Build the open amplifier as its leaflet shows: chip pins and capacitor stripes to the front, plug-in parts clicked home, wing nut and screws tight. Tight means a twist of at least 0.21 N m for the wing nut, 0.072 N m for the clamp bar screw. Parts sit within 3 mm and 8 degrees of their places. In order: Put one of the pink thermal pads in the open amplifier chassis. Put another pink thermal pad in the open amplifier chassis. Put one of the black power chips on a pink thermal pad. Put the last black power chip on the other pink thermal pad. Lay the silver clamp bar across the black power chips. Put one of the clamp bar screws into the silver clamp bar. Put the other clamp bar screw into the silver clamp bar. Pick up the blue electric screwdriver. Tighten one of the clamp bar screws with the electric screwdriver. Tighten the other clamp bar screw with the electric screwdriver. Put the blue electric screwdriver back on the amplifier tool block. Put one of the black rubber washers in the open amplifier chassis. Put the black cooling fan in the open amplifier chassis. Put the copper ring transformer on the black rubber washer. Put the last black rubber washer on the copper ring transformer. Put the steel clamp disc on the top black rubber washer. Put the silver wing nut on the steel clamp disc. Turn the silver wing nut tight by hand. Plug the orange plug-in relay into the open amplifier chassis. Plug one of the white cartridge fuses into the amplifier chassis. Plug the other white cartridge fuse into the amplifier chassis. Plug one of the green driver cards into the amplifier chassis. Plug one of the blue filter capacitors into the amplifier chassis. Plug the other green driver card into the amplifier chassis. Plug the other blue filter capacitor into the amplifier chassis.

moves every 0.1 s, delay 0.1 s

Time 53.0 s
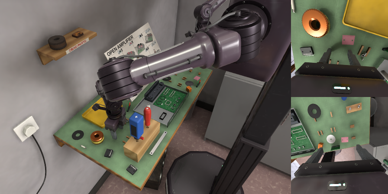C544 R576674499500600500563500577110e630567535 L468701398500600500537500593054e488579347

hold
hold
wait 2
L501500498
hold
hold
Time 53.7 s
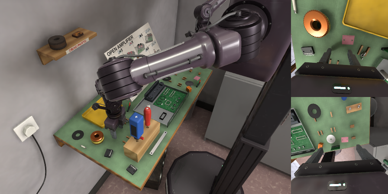C544 R576674499500600500563500577110e630567535 L468700398500600500537500593054e487579347

L501498500
L501490500
L499482501500499500500
L493482509500498500500
L487488517500498500500
L485500520500498500500
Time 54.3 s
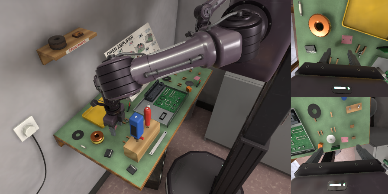C544 R576674499500600500563500577110e630567535 L466695399500600500535500594054e487577346

L487509518
L493513510
L499512502
L501508498
L501504498
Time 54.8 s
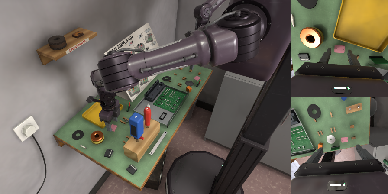C544 R576674500500600500563500577110e630567535 L461699407500600499533500594054e486581355

hold
L501500500
hold
hold
hold
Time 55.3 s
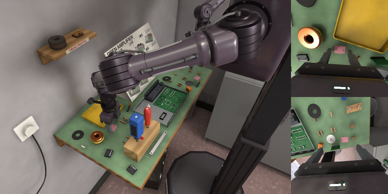C544 R576674499500600500563500577110e630567535 L461700407500600500534500594054e486581356

L501501499501499500500
L501504500
L501505500500500500500
L501505501
L501505500
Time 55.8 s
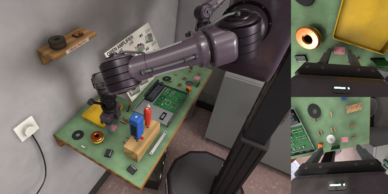C544 R576674499500600500563500577110e630567535 L461702407500600500533500594054e487582357

L501505499
L501505499
L501499499
hold
hold
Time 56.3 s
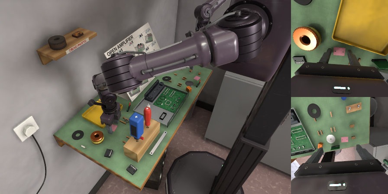C544 R576674499500600500563500577110e630567535 L462703407500600500533500594054e487583357

hold
hold
hold
L501499499500500500480
hold
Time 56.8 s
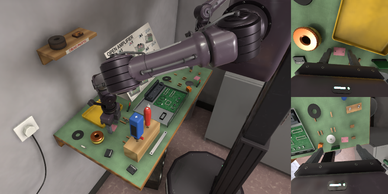C544 R576674499500600500563500577110e630567535 L461703407500600500533500594054e487583357

hold
hold
hold
hold
L501500500500500500495
hold
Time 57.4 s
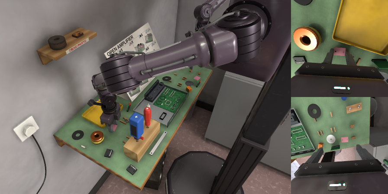C544 R576674499500600500563500577110e630567535 L461703407500600500533500594037e487583357

hold
R510503504500500500460 L501487499
R518509508500500500460 L501474499
R516525507500501500460e510509498 L502461500500502500500
R511540505e492515500 L507457504500503500500
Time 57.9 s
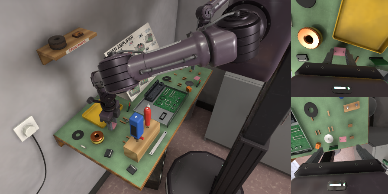C544 R580676501500600500563500577110e635567534 L461698407500600500533500594037e486580355

R505544502e481516502 L517468517500503500500
R500539501501500501460e482516502 L528483531500504500500
R499528500501501501462e488515500 L536494541499505500500
R501519500 L541499545500505500500
R502511499 L545500546500505500500
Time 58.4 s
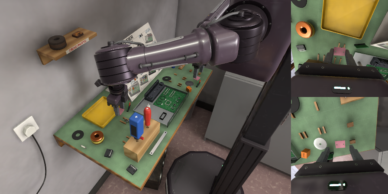C544 R582696503500600500565499576058e628575534 L472684419500600500540500592037e485575357

R502504499 L545499546500505500500
R501501498 L544499546500505500500
L542500546500505499500e508506548
L541499545500505499500
L538499542501504500500
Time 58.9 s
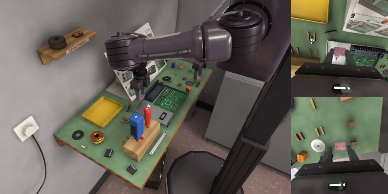C544 R582700503500600500565500576049e627577534 L497684445500600500548500587037e487580381

L532508533
L523518523
L512523510
L503521501
L499512498
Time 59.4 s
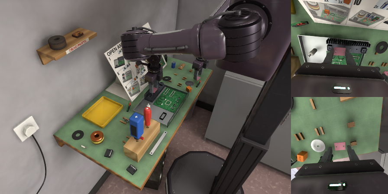C544 R582700503500600500565500576049e627577534 L512691461500600500552500586037e496586398

R500499499
hold
hold
hold
hold
